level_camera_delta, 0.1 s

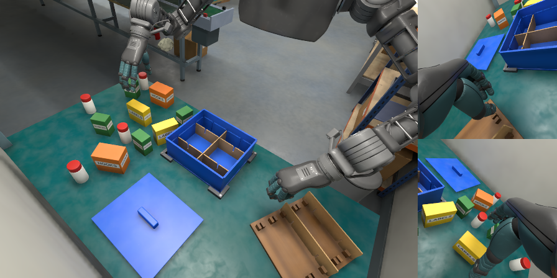R -207 449 669, 0 100 -1, -35 -1 -94, 96, tips 15 -12 123, 21 106 124, 4 106 125, -13 107 122. L 236 513 279, -3 100 0, 99 3 13, 16, tips 15 -31 124, 24 -62 125, 7 -62 125, -10 -40 66. Base. Camera 630, 6 74 67, 100 -8 0

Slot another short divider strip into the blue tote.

R500500500 L535500461501483499499t500499500i500501500m500500500r500500500
